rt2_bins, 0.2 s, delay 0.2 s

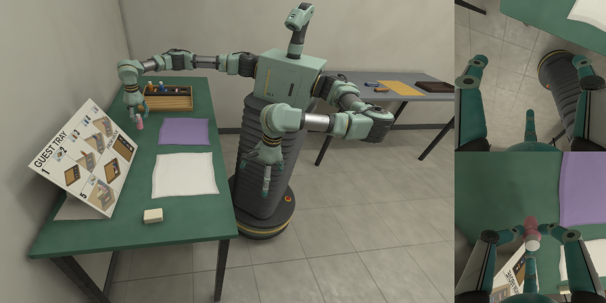R 495 -567 122, 0 0 -100, 0 100 0, 26, tips 0 -19 146, 20 12 146, -18 10 146. L 523 132 169, 0 0 -100, 0 -100 0, 142, tips 0 82 147, 71 -41 147, -71 -41 147. Base. Camera 1070 282 715, -68 -37 -64, -54 84 7

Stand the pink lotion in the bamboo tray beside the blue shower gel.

0 128 128 128 128 128 128 235 128 128 128 128 128 128 128 128 128 128 129 128 128 128 128 0 128 128 128 128 128 128 128 128 128 127 127 127
